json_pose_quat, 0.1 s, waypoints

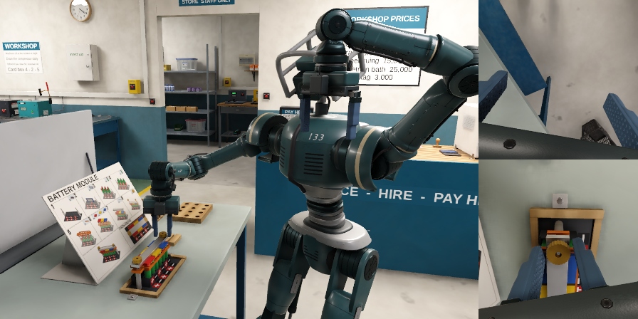R 464 -272 101, 1 0 -100, -80 61 -1, 33. L 330 255 494, 0 0 -100, 0 100 0, 110. Base. Camera 953 729 610, -61 -76 -23, -78 63 1
{"right": {"position": [0.464, -0.272, 0.101], "rotation": [0.007, -0.444, 0.896, -0.003], "gripper": 0.033}, "left": {"position": [0.330, 0.255, 0.494], "rotation": [0.000, 0.000, 1.000, 0.000], "gripper": 0.110}, "base": [0.000, 0.000, 0.000]}

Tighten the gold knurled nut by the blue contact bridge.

{"right": {"position": [0.464, -0.271, 0.102], "rotation": [0.004, -0.628, 0.779, -0.004], "gripper": 0.034}, "base": [0.000, 0.000, 0.001]}
